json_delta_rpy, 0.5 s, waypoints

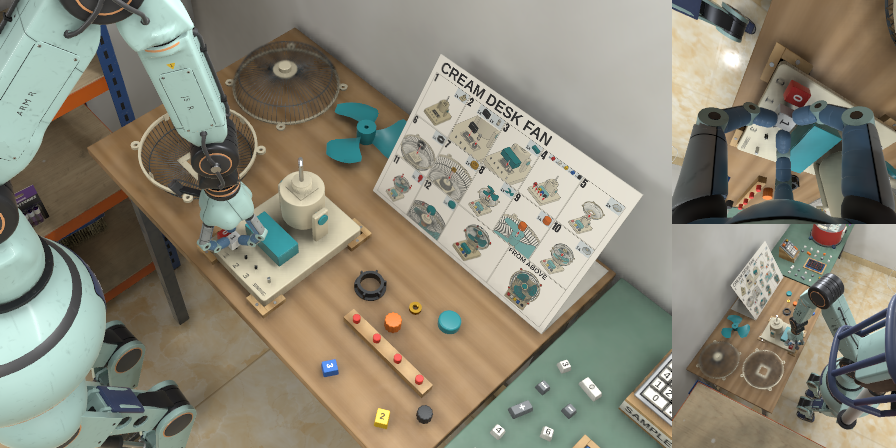R 301 -111 56, 1 -1 -100, 100 -1 1, 20, tips 0 -17 132, 17 9 133, -16 8 133. Base. Camera -75 -794 1168, 39 43 -81, 74 -67 0

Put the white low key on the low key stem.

{"arm": {"position": {"x": 0.8, "y": -1.9, "z": -7.1}, "rotation": {"roll": 0.4, "pitch": -0.1, "yaw": 0.6}, "grip": 0.04, "thumb": {"thumb_x": 0.0, "thumb_y": 2.8, "thumb_z": -1.6}, "index": {"index_x": -8.0, "index_y": -2.2, "index_z": -4.9}, "middle": {"middle_x": 7.0, "middle_y": -3.2, "middle_z": -4.2}}, "base": {"forward": -0.1, "left": -0.1, "turn_left": 0.0}}
